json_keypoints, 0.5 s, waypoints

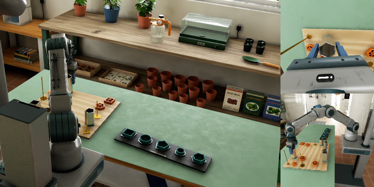R 641 368 93, 10 2 -99, 15 -99 -1, 58. Base. Camera -868 -679 1047, 81 32 -49, 40 -91 6
{"arm": {"points": [629.3, 365.3, 212.5, 635.3, 406.1, 93.3, 647.3, 329.6, 92.9]}, "base": [0.0, 0.0, 0.000]}

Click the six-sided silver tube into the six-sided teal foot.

{"arm": {"points": [628.8, 365.2, 212.4, 636.7, 394.0, 93.1, 644.9, 341.4, 92.8]}, "base": [0.1, 0.0, -0.001]}
